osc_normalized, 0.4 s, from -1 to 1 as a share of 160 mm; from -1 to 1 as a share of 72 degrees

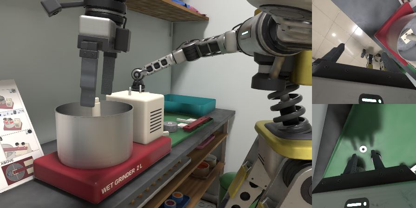R 512 -458 44, 0 0 -100, -92 -39 0, 42. L 421 331 280, 10 1 -100, 10 -100 0, 110. Base. Camera 266 736 348, 13 -97 -20, -99 -13 3

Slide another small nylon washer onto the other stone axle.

[0.023, -0.041, -0.137, -0.002, -0.008, 0.000, 0.23, 0.000, 0.000, 0.000, 0.000, 0.000, 0.000, -1.00, 0.000, 0.000, 0.000]
